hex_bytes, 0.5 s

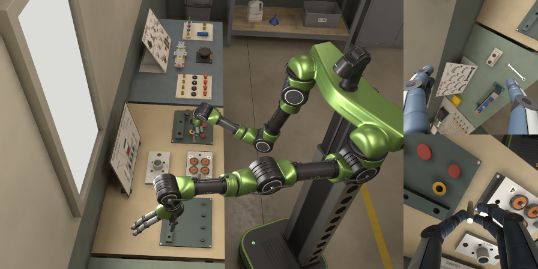R 25 1583 1491, -1 100 1, 55 1 -84, 13, tips 0 -15 145, 12 20 147, -12 11 147. L -119 1209 671, -47 87 -14, 81 49 32, 126, tips 0 75 145, 12 -74 147, -12 -74 147. Base. Camera 2561, 3 73 68, 100 -4 0

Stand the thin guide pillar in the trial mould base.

78DB368A3800800800FFF8008008008008008008008008007F68067FD800800800000800800800800800800800800800800800800
